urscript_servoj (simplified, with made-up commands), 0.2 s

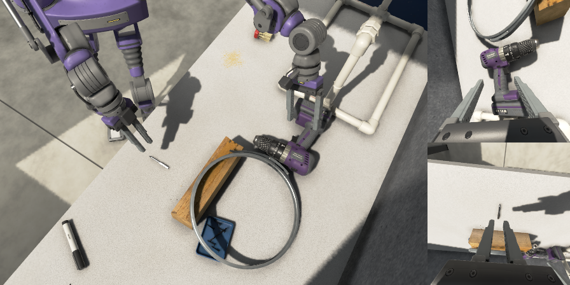R joints -22 35 123 11 55 -28, 568 116 81, 36 35 -87, -71 71 0, 20. L joints 35 45 107 20 61 86, 601 556 113, 46 4 -89, -71 -59 -39, 70. Torso joints 287. Camera 1011 191 927, -43 12 -89, 21 98 3
right: servoj([-0.3795, 0.6164, 2.1432, 0.1851, 0.9673, -0.4906])
right: rq_move(192)
left: servoj([0.6110, 0.7848, 1.8759, 0.3450, 1.0564, 1.5078])
left: rq_move(32)
set_torso([0.287])

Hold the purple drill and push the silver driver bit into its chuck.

left: servoj([0.6471, 0.7911, 1.8891, 0.3500, 1.0733, 1.5064])
